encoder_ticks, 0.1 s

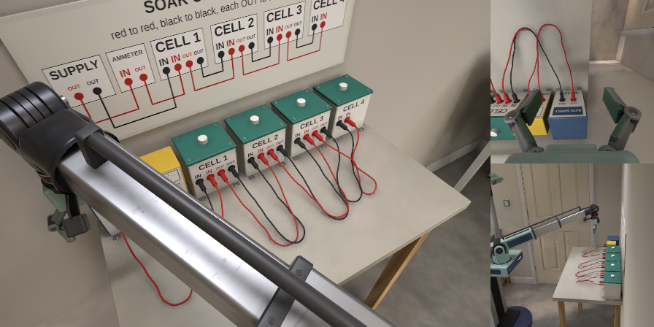R joints -28 104 220 225 0 -104 28, 827 411 193, 0 0 -100, 0 100 0, 96. Torso joints 565. Base. Camera 441 306 629, 64 -29 -72, -47 -88 -6
1731,3228,220,225,2050,869,2364,96,565,0,0,2048

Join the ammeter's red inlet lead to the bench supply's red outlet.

done
